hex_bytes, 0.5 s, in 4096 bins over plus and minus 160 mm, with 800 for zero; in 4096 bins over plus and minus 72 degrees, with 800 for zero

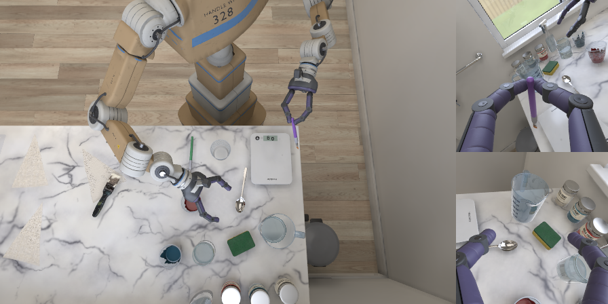R -18 886 44, 70 59 -40, -35 -20 -91, 92, tips 0 -55 146, 0 54 146. L 212 827 306, -29 21 -93, -84 41 35, 4, tips 0 9 146, 0 -12 146. Camera 2028, 0 97 23, 100 0 0

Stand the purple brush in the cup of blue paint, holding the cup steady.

36FC6879768D78C9C6430800800800800800800800800800800800800FFF800800800800800800
